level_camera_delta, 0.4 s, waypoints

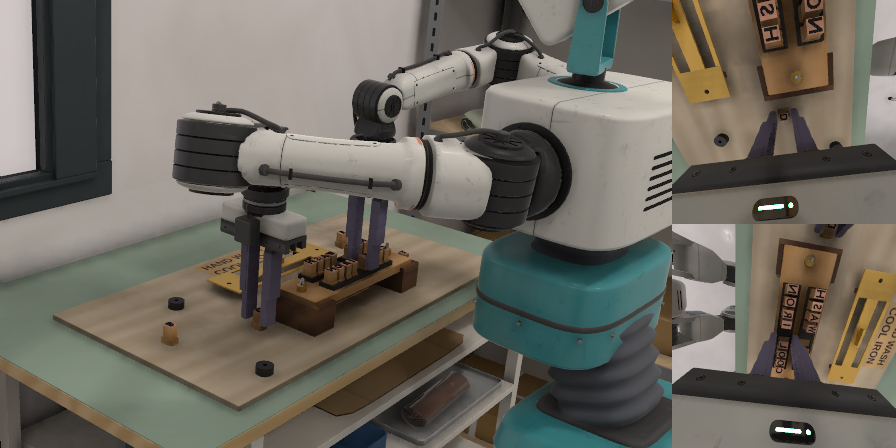R 86 530 1381, 0 100 0, -80 0 60, 27. L -71 580 1253, 0 100 0, 78 0 -62, 27. Base. Camera 615, 3 32 95, 100 -8 0

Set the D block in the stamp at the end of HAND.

R500496500499501500500 L500498500500500500481 B500500500
